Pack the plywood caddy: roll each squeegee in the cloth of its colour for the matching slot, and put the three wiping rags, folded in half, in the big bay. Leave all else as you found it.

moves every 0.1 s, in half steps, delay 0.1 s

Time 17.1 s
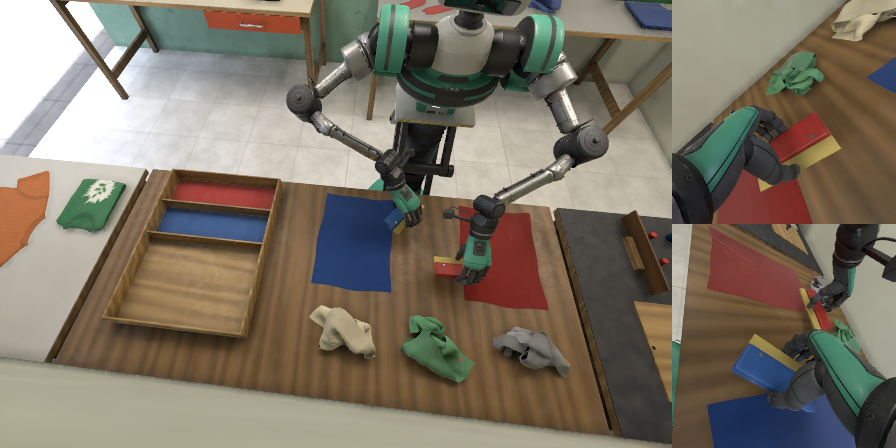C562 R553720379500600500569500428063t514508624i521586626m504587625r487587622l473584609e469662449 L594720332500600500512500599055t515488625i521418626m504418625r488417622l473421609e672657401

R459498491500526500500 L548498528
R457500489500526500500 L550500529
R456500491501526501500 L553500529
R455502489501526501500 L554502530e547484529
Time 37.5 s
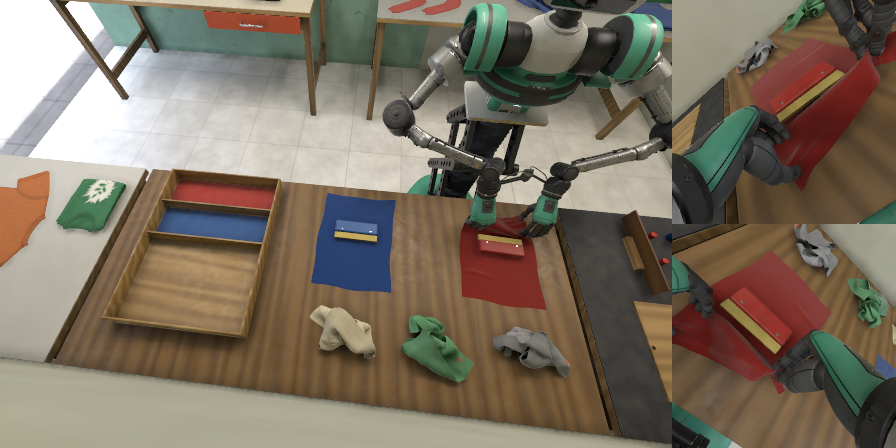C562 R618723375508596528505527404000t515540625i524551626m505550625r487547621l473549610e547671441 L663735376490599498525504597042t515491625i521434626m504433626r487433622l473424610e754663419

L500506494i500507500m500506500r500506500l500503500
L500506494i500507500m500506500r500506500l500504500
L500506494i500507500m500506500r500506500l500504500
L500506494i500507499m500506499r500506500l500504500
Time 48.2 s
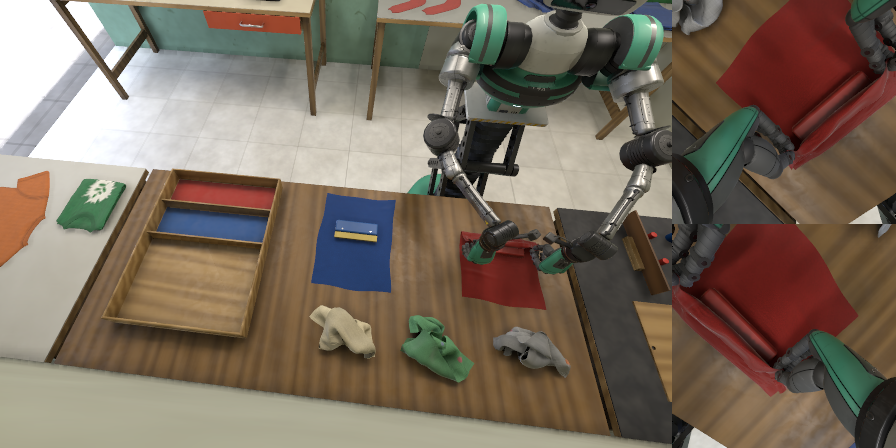C562 R614729355504572570508569428000t514542624i522554627m504553624r487552622l471555610e574666416 L662730349512572569524431568000t516465622i521452624m505452623r487448623l471446610e716657395

R500498500492500500500t501478501i499519500m500520501r500517500l500517500 L499498499493498502500t499515502m499478501r500484499l501483500
R500500500493502499500i499515499r501508499l501507499 L500500500493500502500i500483500m499487500r501492499
R499500499493502499500t500492500m500507500r501506499l502505499 L501500499493500502500t500505501m500494500r501494499l501493499
R501500499492500500500t500498500i500501499 L500498500492500503500t500501500i500497500
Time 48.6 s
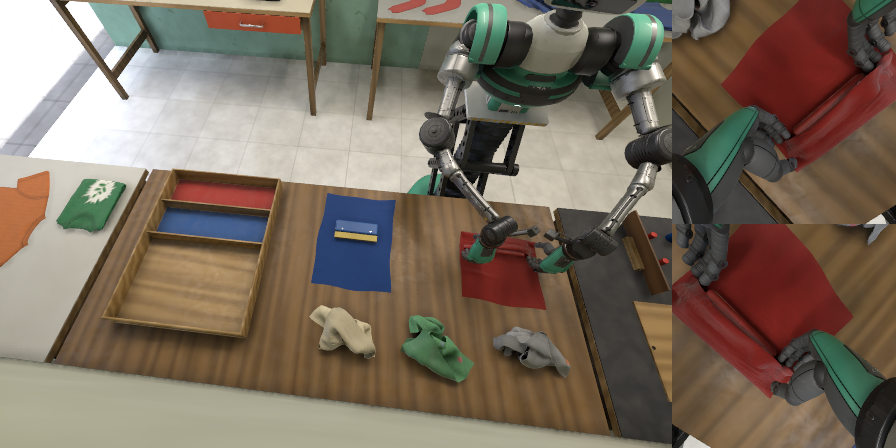C562 R614729355505575566508565424036t515521624i521572626m504572625r487569621l471571610e572667417 L662730348510576565525435572035t515479624i521429625m504430625r488431622l472428610e719656395

R500498500492500500500r500504500 L500498500492498503500r500496500
R500498500492502500500t500501500l500501500 L501498499492498503500m500499500
R500498500492502500500t500501500 L500500500493500502500
R500500500493500499500 L500500500493500502500
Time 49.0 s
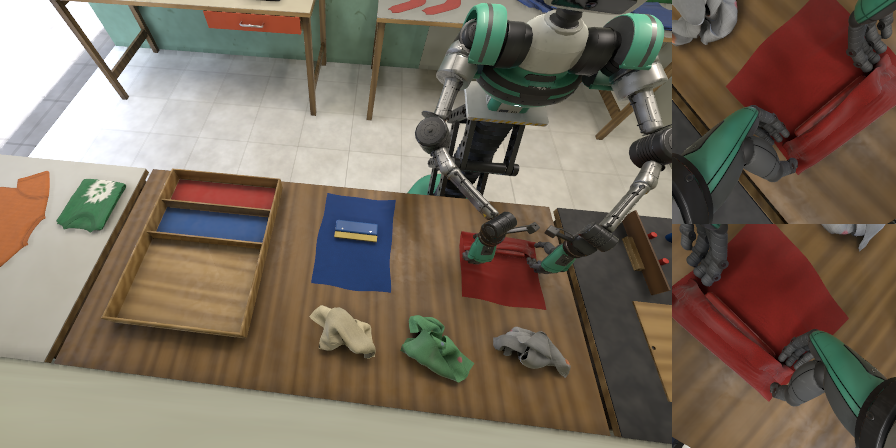C562 R614729354505579561507560420036t515521624i521572625m504572625r488573621l472575609e569668419 L662730348508579560525440576036t515478624i521427626m504428625r488427622l472425609e722656396

R500500500496500499500e489498503
L500498500
hold
hold
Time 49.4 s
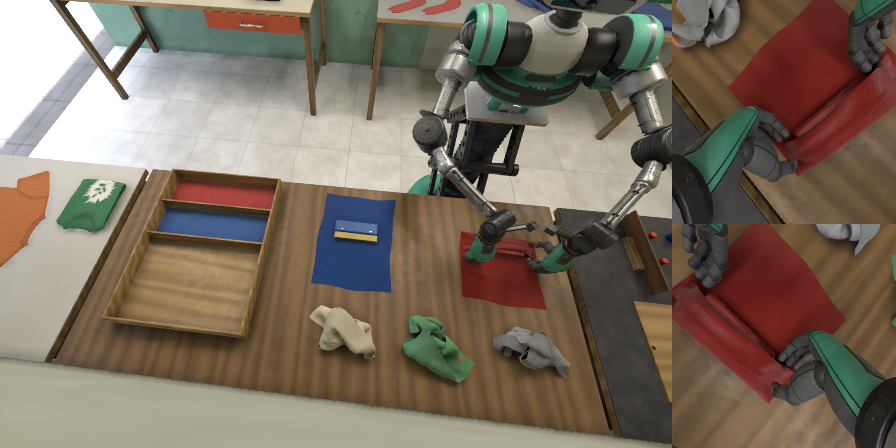C562 R614729354506581559507559419036t515521624i521572625m504572625r488573621l472575609e568668419 L662730348508580559526441577036t515478624i521427626m504428625r488427622l472425609e724656396

R499494501497500500500 L500494497497500500500
R500490503494500500500 L501488496493500502500
R503482503490500499500 L501482493490498502500
R506478506487502499500 L503478491487498502500
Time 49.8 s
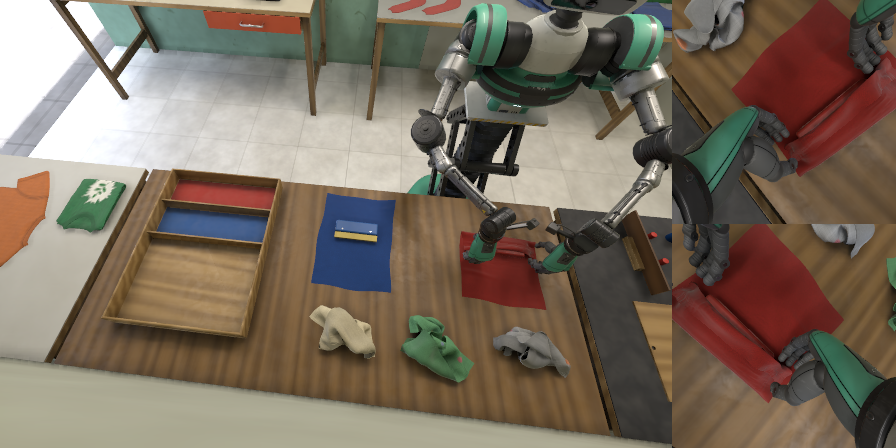C562 R615727354506583556507555417036t515521624i521572625m504572625r488573621l472575609e566668421 L662728347507583556526445579036t515478624i521427626m504428625r488427622l472425609e726656397

R509476508483502500500 L501474484484498504500
R513478510482502499500 L503474480480498506500
R519480512482502499500 L501476476480498506500
R523484514483502500500 L501480473480498506500
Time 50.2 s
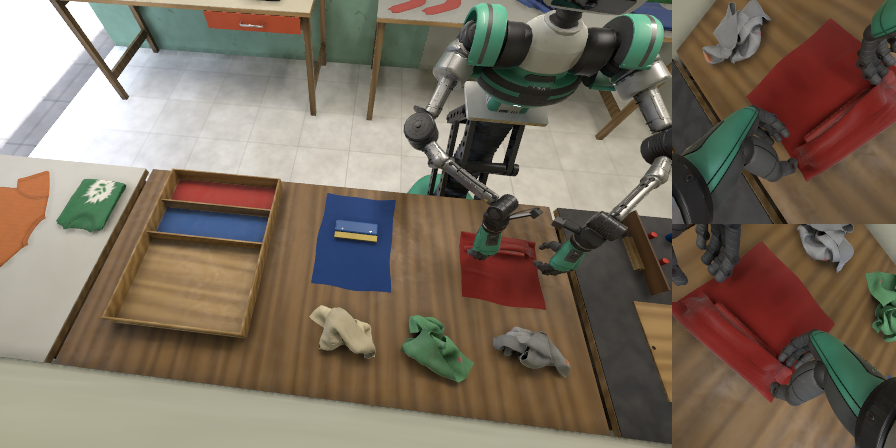C562 R617723356507589545506545411036t515521624i521572625m504572625r488573621l472575609e560669424 L662723342504589545526456586036t515478624i521427626m504428625r488427622l472425609e730654398

R530488515483502500500 L501482467479498505500e511488500
R536488515484502499500 L501486465479498505500
R538490518484500499500 L498486462479498505500
R540494516484500499500 L498492462480498506500
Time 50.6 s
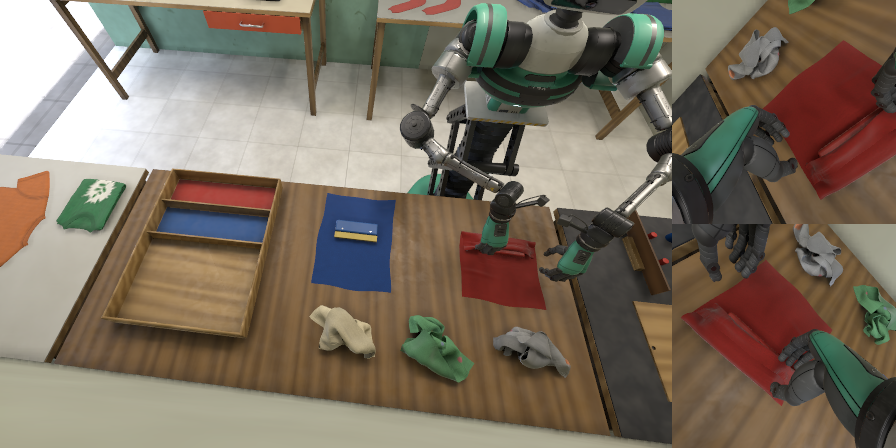C562 R624721358508594534505534406036t515521624i521572625m504572625r488573621l472575609e559670427 L662720335500595531527470592036t515478624i521427626m504428625r488427622l472425609e732652398

R540496516484502499500 L499494460480498506500
R540498516484502499500 L498498459480498506500
R541502515486500500500 L497502455479498505500
R543508516487500499500 L495506453479498505500
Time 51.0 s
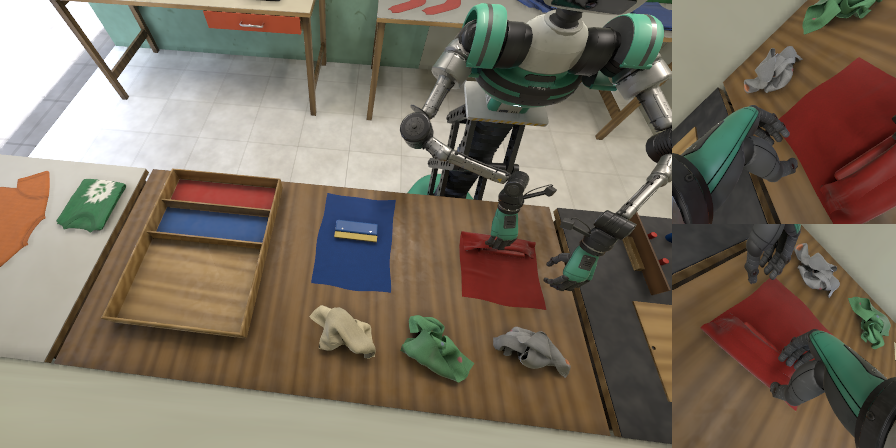C562 R632721361508597523505523403036t515521624i521572625m504572625r488573621l472575609e560673428 L661720325496598518526484595036t515478624i521427626m504428625r488427622l472425609e731653398

R540512514487502499500e513510498 L495512453479498505500
R536516512489502500500 L497516455480498506500
R527518507492500500500 L497518466484498504500
R517520505494500500500 L497516477489498503500
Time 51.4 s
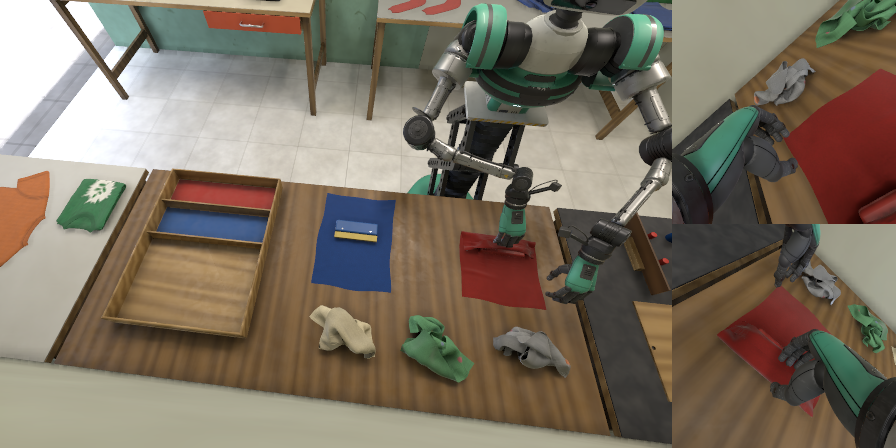C562 R640724363508598516504515401036t515521624i521572625m504572625r488573621l472575609e563675428 L660723316492600505526497597036t515478624i521427626m504428625r488427622l472425609e728656398

R507520501 L497516489
R503518500 L496514493
R500512500
hold
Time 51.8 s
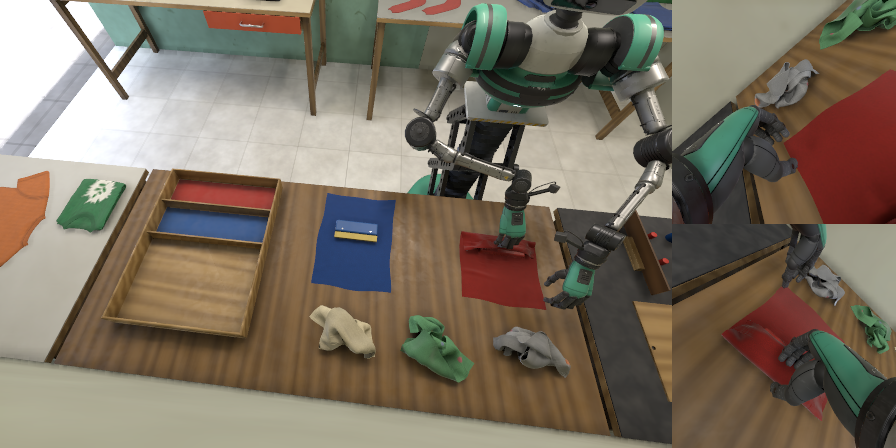C562 R640727363508599514504514401036t515521624i521572625m504572625r488573621l472575609e564677429 L659726314491600502525500597036t515478624i521427626m504428625r488427622l472425609e726657398

hold
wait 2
R499502499
R500506497
R500506494
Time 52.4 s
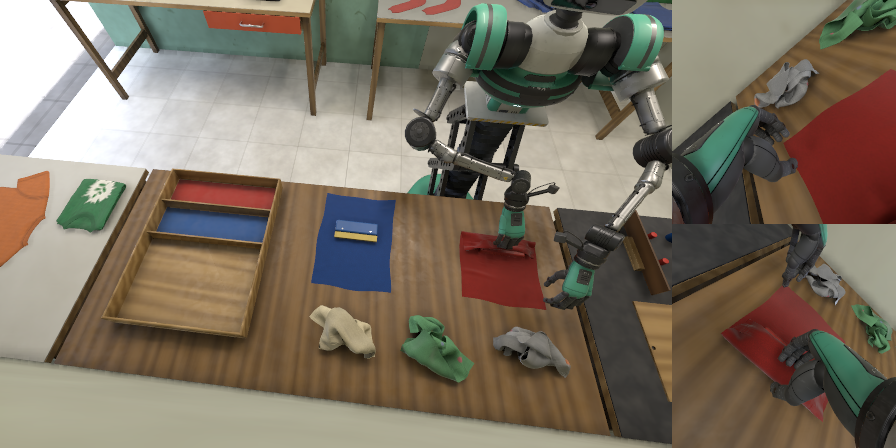C562 R640728363508599514504514401035t515521624i521572625m504572625r488573621l472575609e564677429 L659726314491600502525500597036t515478624i521427626m504428625r488427622l472425609e726657398

R500502492
R497502486 L500500500
R497502480i500501500m500502501
R497502477
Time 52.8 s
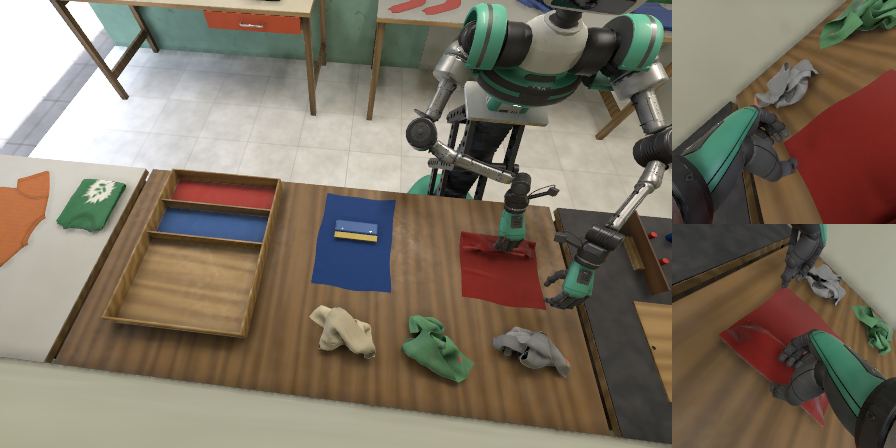C562 R640728360508599514504514401034t515521624i521571625m504570624r488573621l472575609e565676428 L659726314491600502525500597036t515478624i521427626m504428625r488427622l472425609e726657398

R497502477m500503502
R497502477i500502501m500504502
R497502475m500505502
R497502475
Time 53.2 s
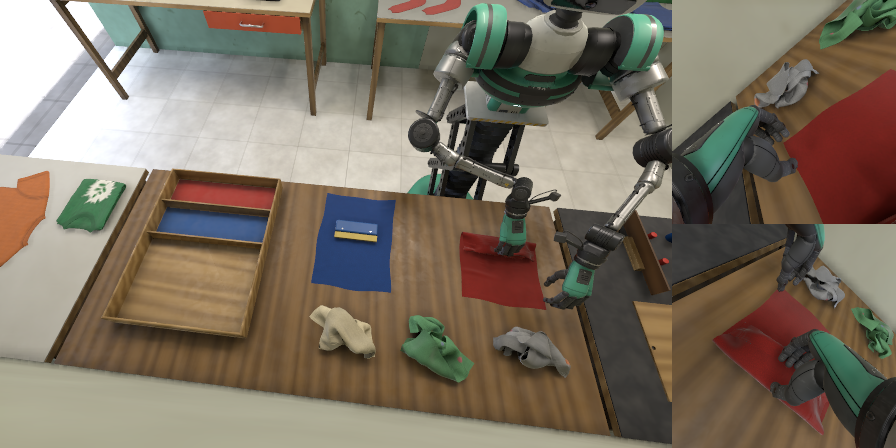C562 R640728356508599514504514401034t515521624i521572625m504570625r488573621l472575609e567676426 L659726314492600502525500597036t515478624i521427626m504428625r488427622l472425609e726657398

R495502476m500506502
R495504479
R497504480503500500500i500502500m500506502
R497506480506500500500
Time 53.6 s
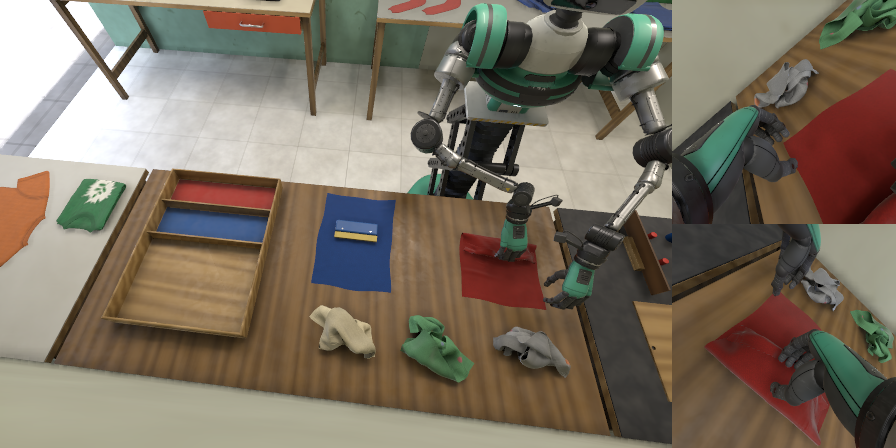C562 R639728351508599515504514401035t515521624i521572626m504571625r488573621l472575609e569675424 L659726314492600502525500597036t515478624i521427626m504428625r488427622l472425609e726657398

R498508482507500501500m500506502
R498510484508500500500m500507502
R498510490
R498504493504500499500i500499500m500500499
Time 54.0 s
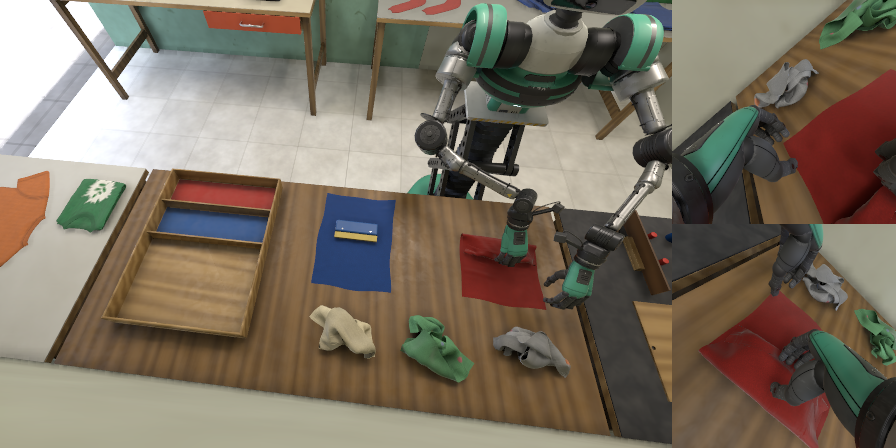C562 R639730348508598520504519402039t515521624i521573626m504577627r488573621l472575609e571674422 L659726314492600502525500597036t515478624i521427626m504428625r488427622l472425609e726657398

R499500496503500500500m500496499
R500500497m500496499
hold
hold
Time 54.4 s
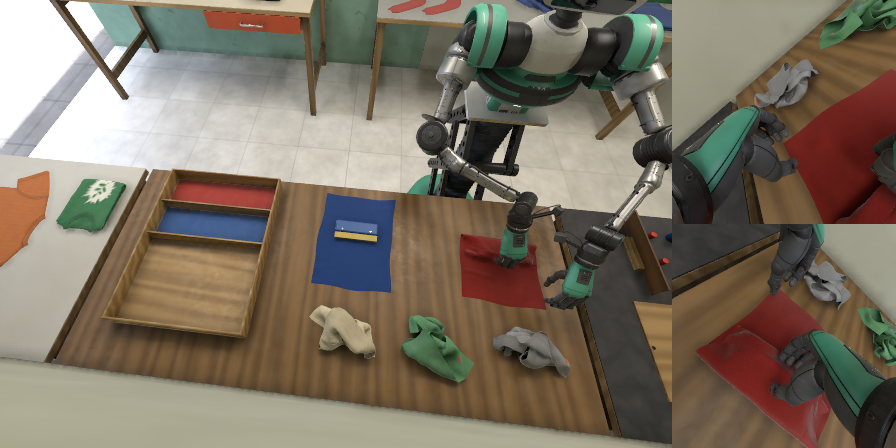C562 R639730348508597521504521402036t515521624i521572626m504573626r488573621l472575609e572674422 L659726314491600502525500597036t515478624i521427626m504428625r488427622l472425609e726657398

hold
R499492499t500494500i500505500m500505500r500506500l500506500 L499500501t500506500i500495500m500495500r500495500l500495500
R496484496497500500500t500491500i500509500m500508500r500509500l500509500 L497502500t500509500i500491500m500491500r500491500l500491500
R494474492l500507500 L496504499
R493472487497500500500l500504500 L496504499
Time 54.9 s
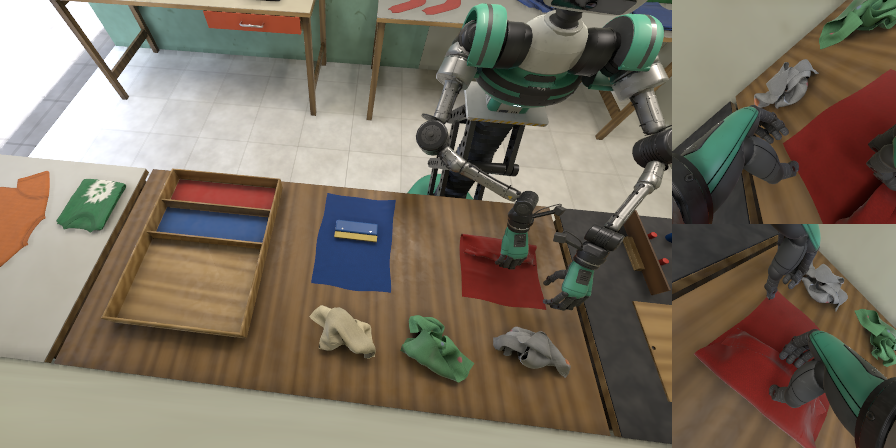C562 R638727347508598520504519402051t515514624i521580626m504580626r487580621l472583610e571673422 L659726314491600502525500597051t515486624i521420626m504420625r488420622l472417609e726658397

R488476483494500500500 L494504500
R481486479493500502500e487488496 L496504501
R474492475492500500500e486488497 L496502501e497494497
R469494472493500499500
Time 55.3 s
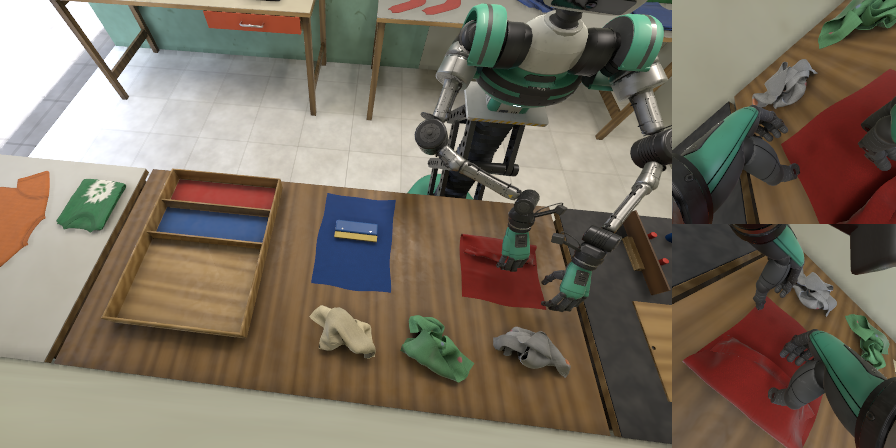C562 R635724342508599515504515401053t515513624i521581626m504581626r487581621l472584610e569671421 L658727314492600502525500597054t515487624i521419626m504419625r488418622l472416609e725658397

R464496471493500499500 L497500500
R461498471494502500500
R459498468494502500500
R459498468493500499500 L499500501
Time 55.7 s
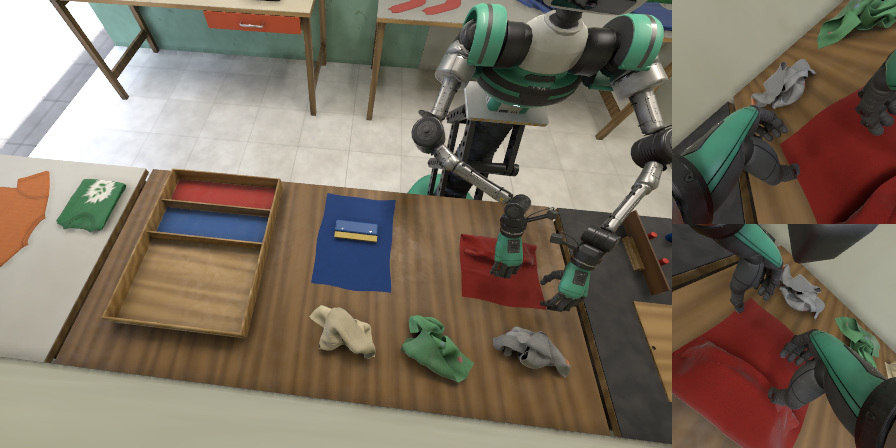C562 R627723336508599511503511401053t515513624i521581626m504581626r487581621l472584610e567670421 L658727314492600502525500597054t515487624i521419626m504419625r488418622l472416609e724657397

R459498468492500500500 L497500500
R460498469492502500500 L497502500
R463500469
R466504469494500500500 L499502501
